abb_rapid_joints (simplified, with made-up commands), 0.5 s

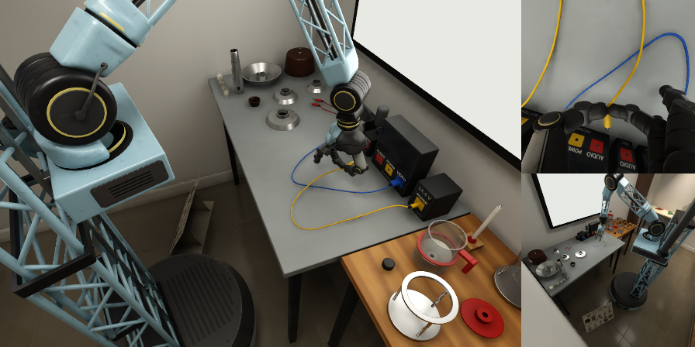R joints -9 55 -29 110 -120 -25 23, 668 -156 873, 8 -5 -100, -6 100 -5, 0, tips 0 -13 157, 30 95 177, 0 10 160, -30 94 176. Torso joints 647. Base. Camera 119 -599 1562, 33 61 -72, 84 -54 -6
MoveAbsJ [-9.1,55.3,-28.6,110.4,-120.0,-24.6,22.8], v10, fine, tool0;
g_MoveTo 0.0;
Set_thumb [0.0,-13.3,157.2];
Set_index [30.3,94.9,176.5];
Set_middle [0.0,9.7,159.6];
Set_ring [-30.3,94.4,176.3];
Set_torso [646.5];
Set_base [0.0,0.0,0.0];

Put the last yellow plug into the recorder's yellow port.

MoveAbsJ [-11.1,64.1,-36.1,100.0,-120.3,-31.6,44.2], v150, fine, tool0;
Set_thumb [0.0,-6.3,153.1];
Set_index [30.3,94.5,176.7];
Set_middle [0.0,-3.1,152.1];
Set_ring [-30.3,94.5,176.2];
Set_torso [645.7];
Set_base [0.2,0.0,0.0];
